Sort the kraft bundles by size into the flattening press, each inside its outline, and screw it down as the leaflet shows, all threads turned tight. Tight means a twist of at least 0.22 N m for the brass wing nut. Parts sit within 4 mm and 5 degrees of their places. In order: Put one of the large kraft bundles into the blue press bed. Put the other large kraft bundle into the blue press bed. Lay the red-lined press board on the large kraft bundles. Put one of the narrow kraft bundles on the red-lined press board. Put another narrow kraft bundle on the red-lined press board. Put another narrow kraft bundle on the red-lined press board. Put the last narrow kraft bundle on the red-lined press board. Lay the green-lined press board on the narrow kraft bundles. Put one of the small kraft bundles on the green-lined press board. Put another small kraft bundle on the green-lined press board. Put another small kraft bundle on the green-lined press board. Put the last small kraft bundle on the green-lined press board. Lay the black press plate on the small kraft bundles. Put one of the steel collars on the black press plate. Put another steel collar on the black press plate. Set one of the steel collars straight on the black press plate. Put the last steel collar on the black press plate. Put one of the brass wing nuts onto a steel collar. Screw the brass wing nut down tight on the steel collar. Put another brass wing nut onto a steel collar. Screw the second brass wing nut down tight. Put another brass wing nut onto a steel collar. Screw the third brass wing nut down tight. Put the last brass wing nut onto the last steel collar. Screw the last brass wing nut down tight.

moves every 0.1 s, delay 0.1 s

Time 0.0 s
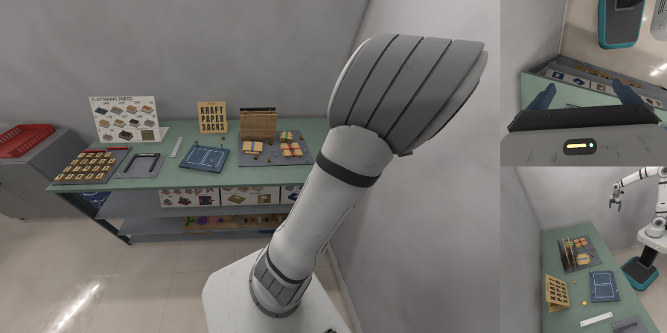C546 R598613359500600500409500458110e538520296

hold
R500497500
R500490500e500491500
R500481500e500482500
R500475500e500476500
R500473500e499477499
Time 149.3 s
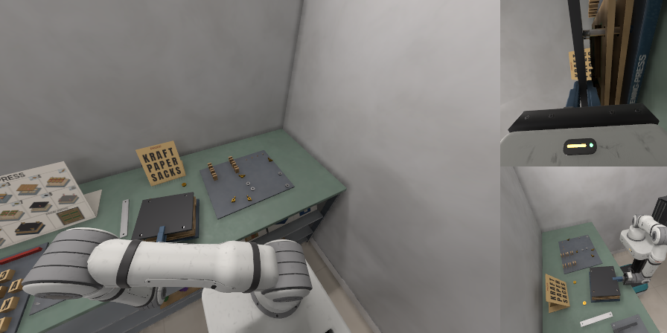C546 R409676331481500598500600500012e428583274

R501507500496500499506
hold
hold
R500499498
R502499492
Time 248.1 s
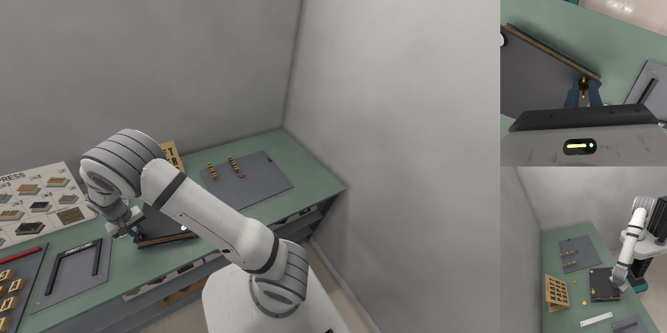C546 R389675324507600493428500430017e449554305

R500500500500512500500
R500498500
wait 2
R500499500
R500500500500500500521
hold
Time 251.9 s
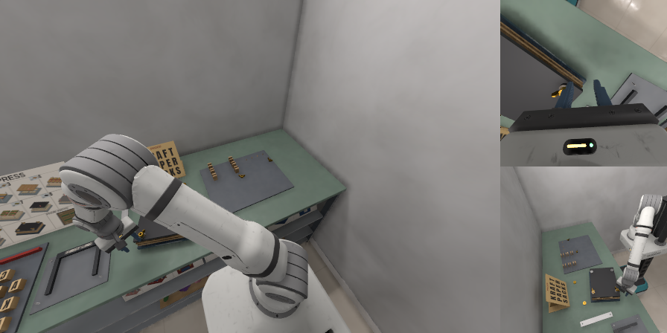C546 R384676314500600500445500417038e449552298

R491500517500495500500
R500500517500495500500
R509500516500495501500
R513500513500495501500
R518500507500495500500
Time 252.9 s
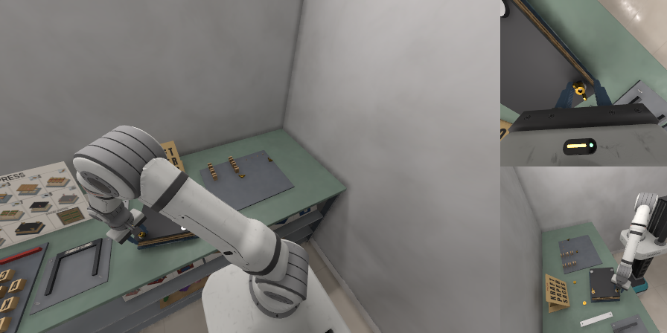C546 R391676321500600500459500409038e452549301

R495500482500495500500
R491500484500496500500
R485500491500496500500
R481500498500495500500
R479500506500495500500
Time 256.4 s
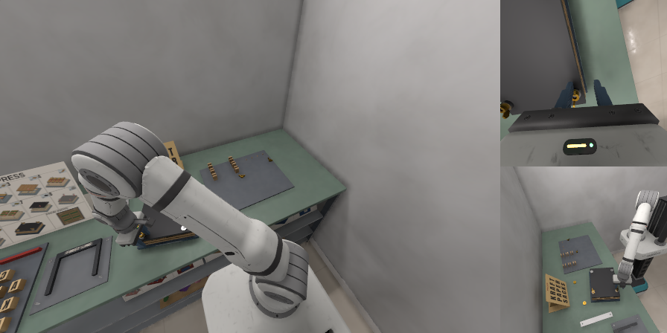C546 R395676319500600500508500400039e454548301

R494500511
R487500514
R482500512
R485500506
hold
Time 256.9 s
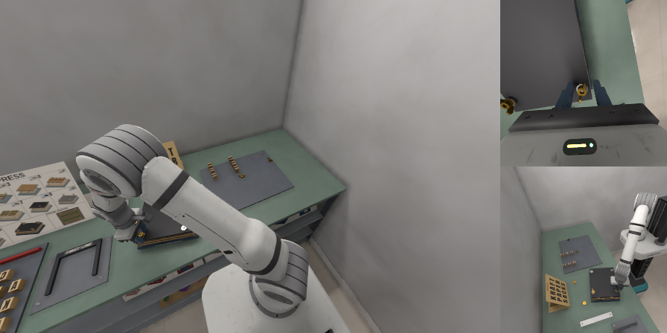C546 R390677323500600500508500400038e451551303

hold
R500499500500500500462
hold
R500500500
hold
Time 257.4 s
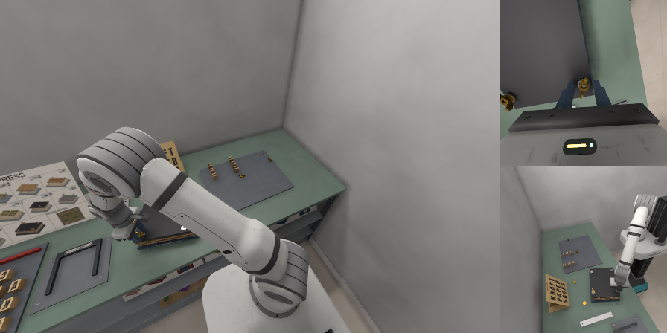C546 R389677324500600500508499400032e451552303

hold
hold
hold
hold
R500499500501518500506
R500499500501536500500
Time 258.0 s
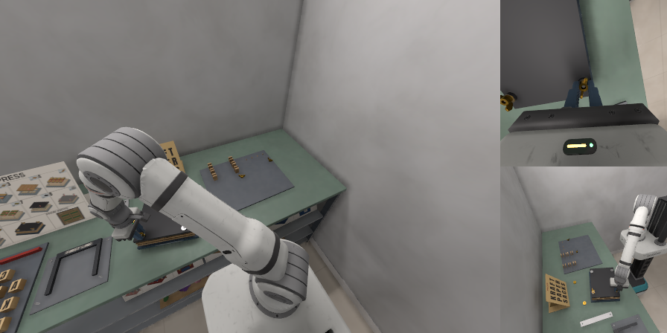C546 R389677324500600500508499400016e451552303

R500499500500546500500
R500499500500547500500
R500499500500547500500
R500499500500547500500
R500499500501547500500
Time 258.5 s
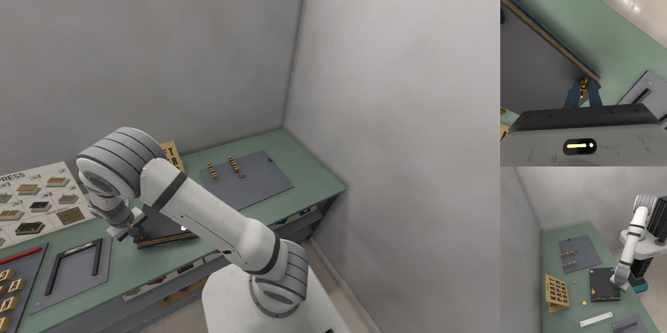C546 R389677324500600500440500420016e451552303

R500499500501544500500
R500499500500529500500
hold
hold
hold
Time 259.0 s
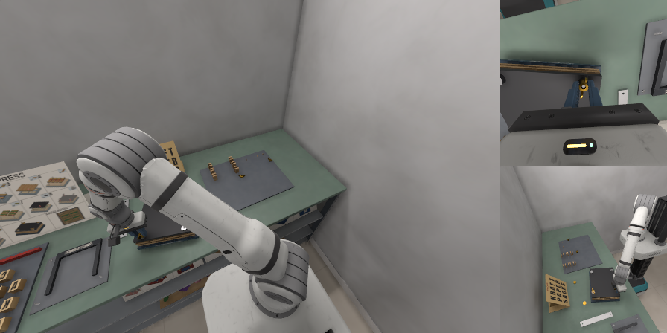C546 R389677324500600500406500466016e451552303

hold
hold
hold
R500498499
hold
hold
hold
R500498499500501500500
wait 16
R499498499500517500500
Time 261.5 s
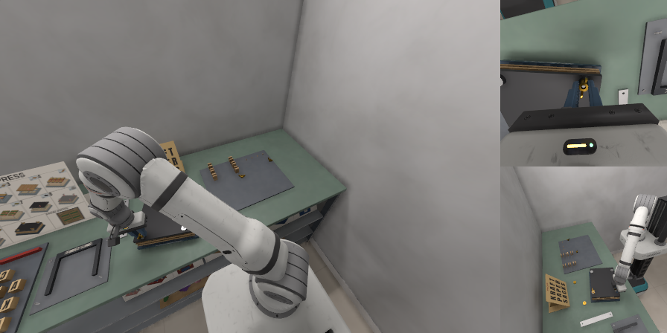C546 R389677324500600500406500467016e451552303

R499498499500535500500
R499498499500545501500
R499498499500546501500
R499498499500547500500
R499498499500547500500
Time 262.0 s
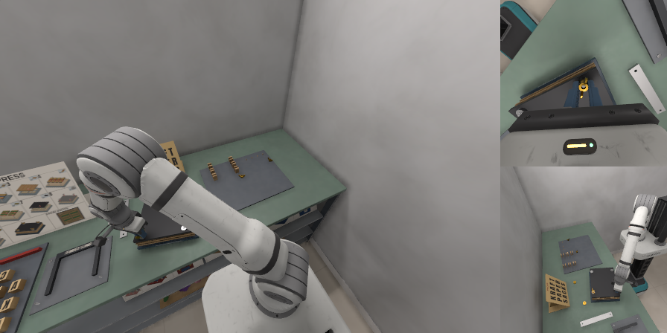C546 R389677324500600500404500527016e451551303

R499498499501546500500
R499498500501543501500
R499498500500529501500
hold
hold
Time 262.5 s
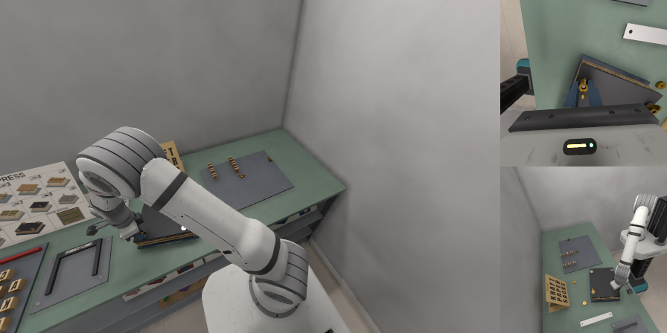C546 R389677324500600500440500580017e451551303

hold
hold
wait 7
R500499500500521500500
R500499500500541500500
R500499500501552500506
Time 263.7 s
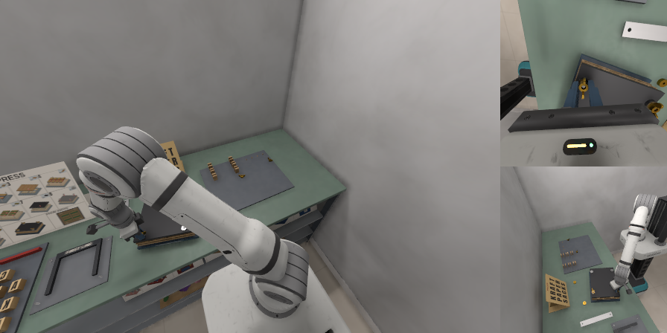C546 R389677324500600500455500589018e451551303

R500499500501550500500
R500499500500533500500
R500500500500514500506
hold
hold
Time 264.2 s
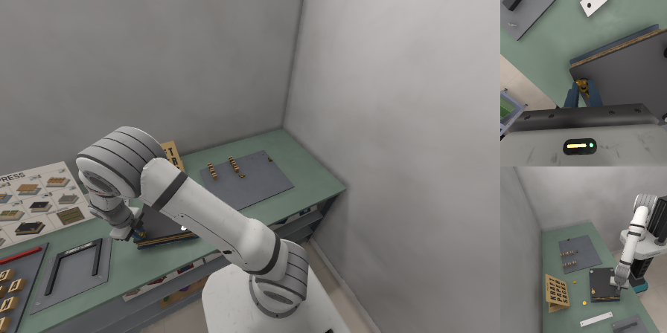C546 R389676324500600500510500599017e451551303

hold
hold
hold
hold
hold
R501501500
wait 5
R501501500500500499529
hold
hold
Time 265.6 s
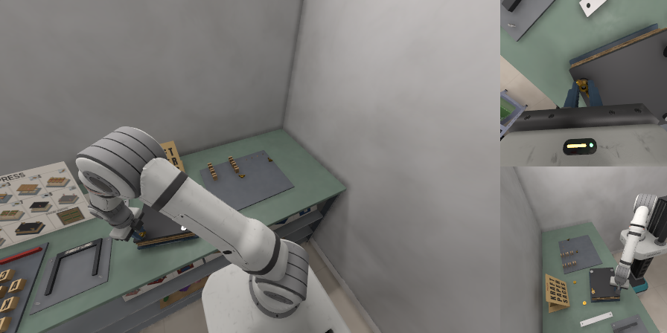C546 R389676324500600500510500599017e451551303

R500501500500500500500
hold
hold
hold
hold
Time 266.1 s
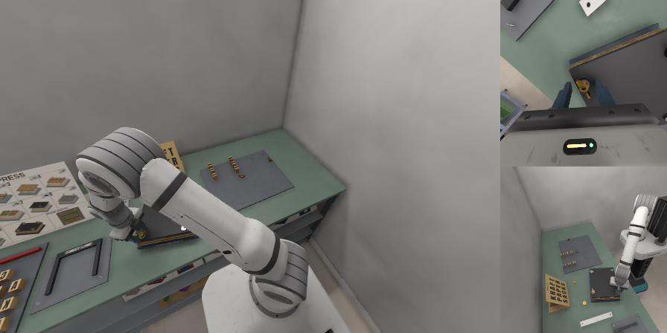C546 R389677324500600500510500599046e451552303

R500499500500488500500
R501499500500468500500
R501500500499451500500
R500500500499445500500
R500500500500444500500
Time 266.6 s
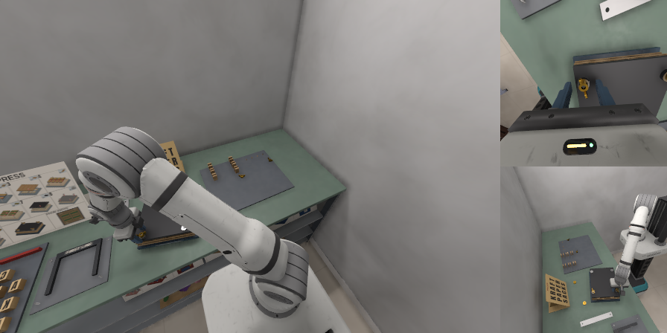C546 R389677324500600500473500596046e451551303

R500500500500444500500
R500500499500444500500
R500500500500444500500
R500500500500444500500
R500499500499444500500
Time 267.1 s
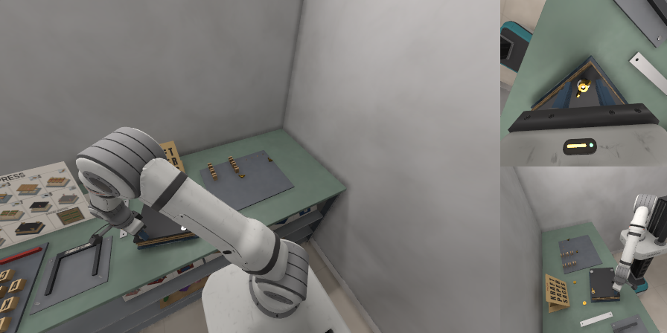C546 R389677324500600500405500531046e451551303

R500499500499444500500
R500500500500444500500
R500500500500444500500
R500500500500445500500
R500500500500445500500
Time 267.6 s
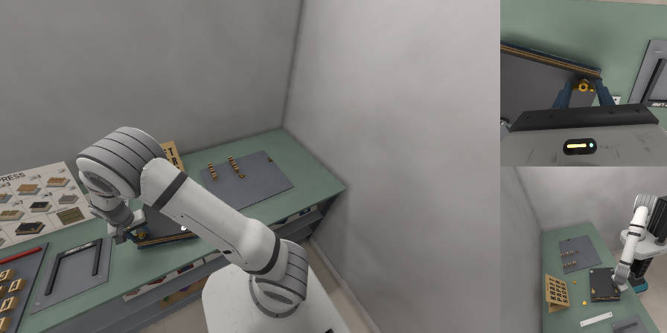C546 R389677324500600500421500438046e451551303

R501500500500444500500
R500499499500444500500
R500499500500444500500
R500500500500444500500
R500500500500444500500
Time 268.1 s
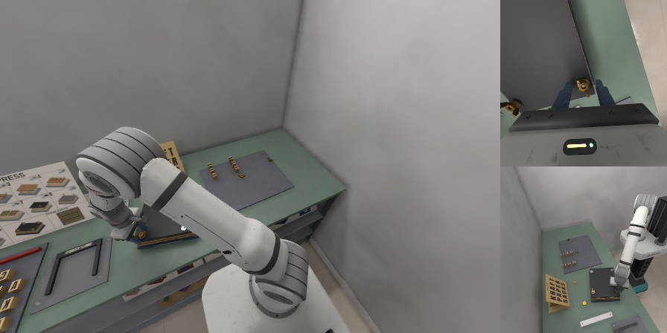C546 R389677324500600500507500400046e451551303

R500500500500456500500
R500500500500477500500
R500500500500493500500
hold
R500499500500500500460
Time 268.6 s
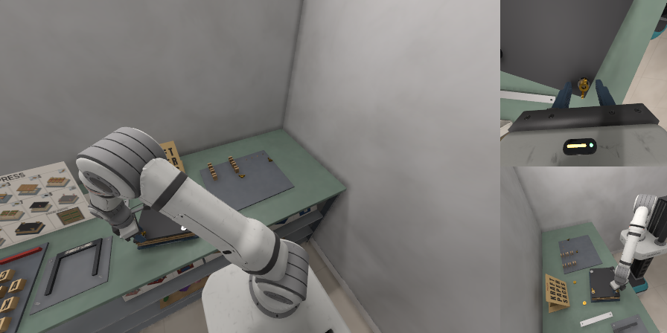C546 R389677324500600500562500421046e451552303

R500499500500500500460
R500500500500500500460
R500500500500501500460
hold
R501500500500500500500
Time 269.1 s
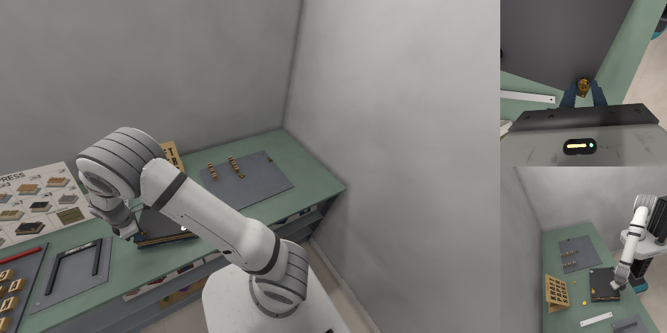C546 R389677324500600500562500421024e451552303

hold
hold
hold
hold
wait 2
R500500501500521500506
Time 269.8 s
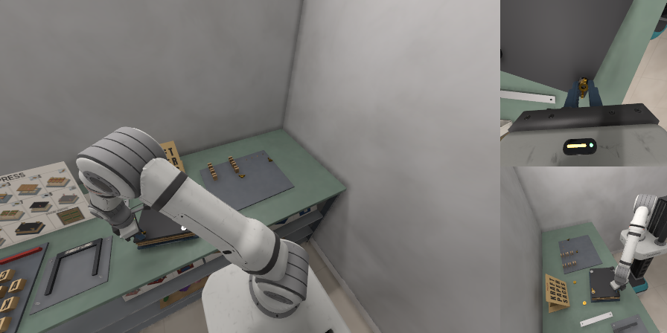C546 R389677324500600500562500421016e451551303

R500500501500542500500
R500500500501553500500
R499500500501554500506
R499499500500554500500
R500499500500551500506
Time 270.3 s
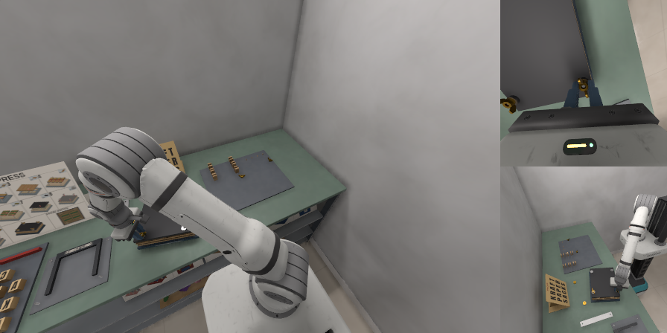C546 R389677324500600500493500400017e451551303

R500499500500533500500
R500500500500514500500
hold
hold
hold
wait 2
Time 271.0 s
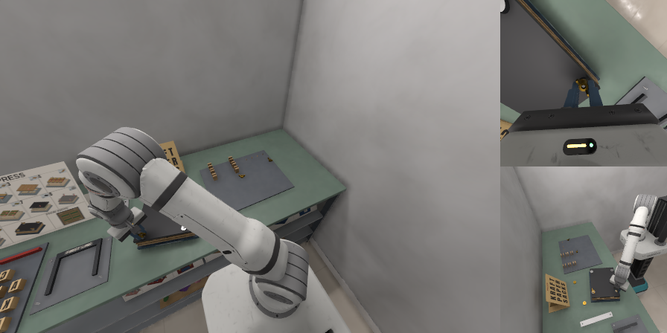C546 R389677324500600500455500410017e450552303

hold
R500500500500523500500
R500500500500542500500
R500499500500536500500
R500500500500517500506
R501500500500508500506
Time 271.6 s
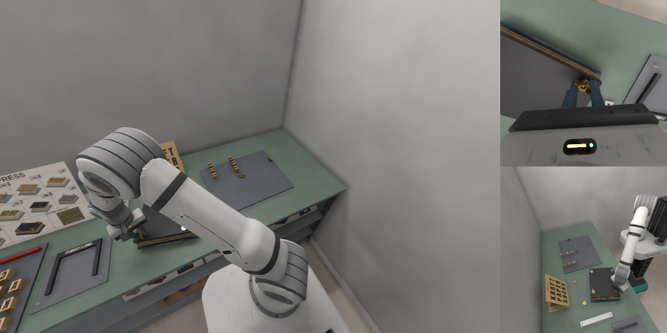C546 R389677324500600500427500432023e451552303

hold
R500499500500504500506
hold
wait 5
R500498500500503500512
hold
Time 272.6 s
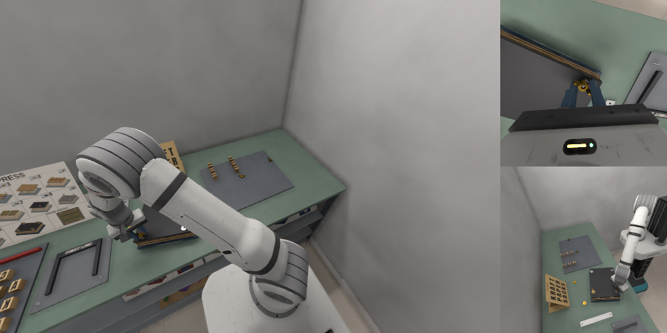C546 R389677324500600500425500434024e451552303

hold
R501500500
hold
hold
hold
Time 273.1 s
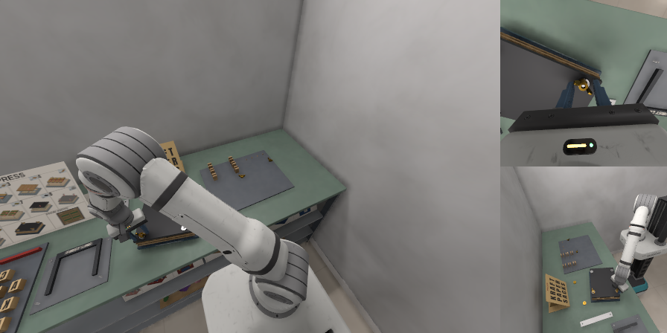C546 R389676324500600500423500436036e451551303

hold
hold
hold
R500501500
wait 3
R500489500
R500478500
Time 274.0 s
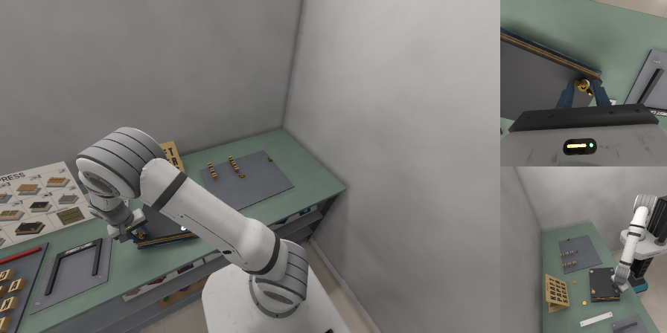C546 R389677324500600500423500436036e451552303

R501471500
R503473502
R514482513499496500500
R526492526499492500500
R537501536499490499500
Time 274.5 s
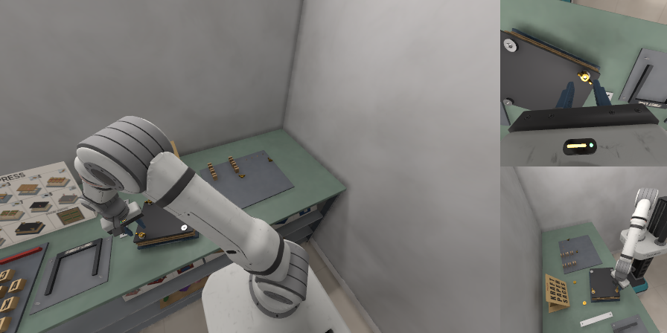C546 R391665326500600500425500434036e457545303

R540504539500490499500
R542507539500490500500
R542507540500490500500
R542508540500490499500
R541508540500490499500
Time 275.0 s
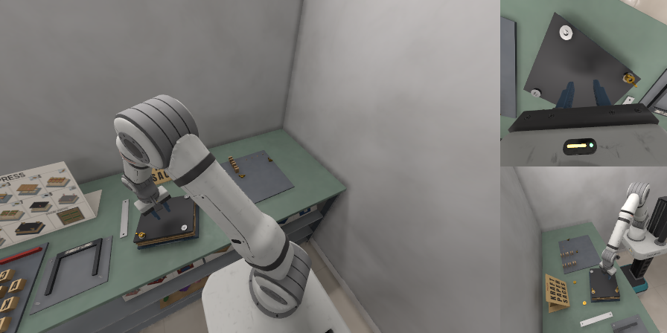C546 R410667345500600499437499422036e466542313

R541508539500490499500
R541508540500491500500
R541508540500491500500
R541508540500490499500
R541508539501490499500
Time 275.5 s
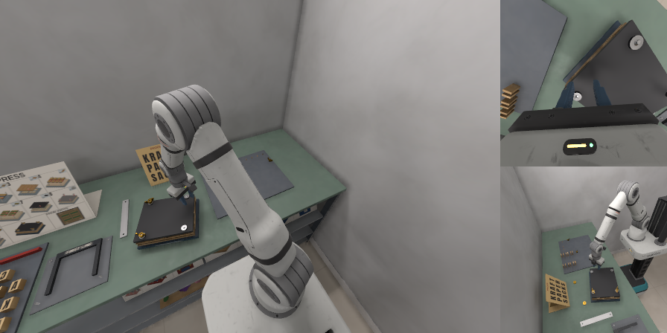C546 R431672365501600498451499413036e475542324

R541508539501490499500
R541508540500490499500
R541508540500490499500
R541509540500491500500
R541508540501491500500
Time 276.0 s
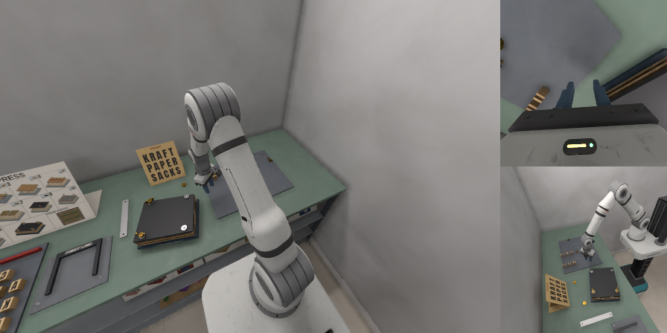C546 R452676385502600498468499405036e484545337

R541508540501490499500
R541508540501490499500
R541508540500490499500
R541508540500490499500
R540509539500490499500
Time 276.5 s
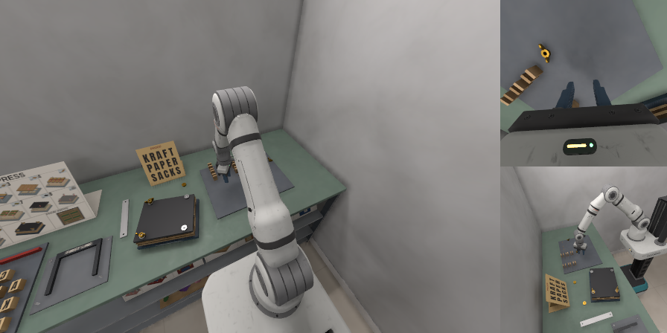C546 R473680406503600499484500401036e494551349

R537510536501491500500
R528511527501493500500
R518512517501495500500
R507509507500497499500
hold
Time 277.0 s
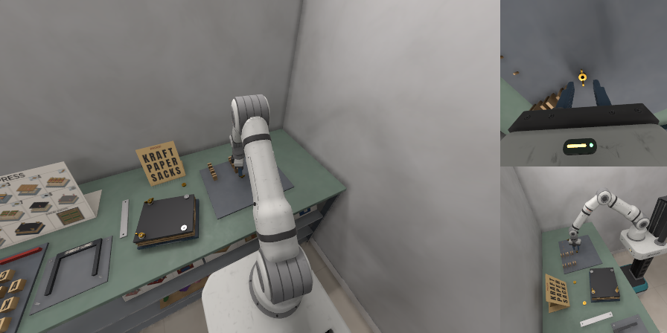C546 R490686421503600500499500400036e503560359

R500500500
hold
hold
R500510499
R500520497
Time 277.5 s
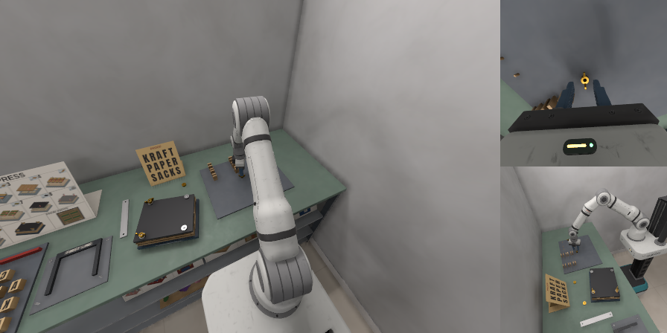C546 R490688422504600500499500400036e502561360

R500523498
R500517499501500500500
R500509500
hold
hold
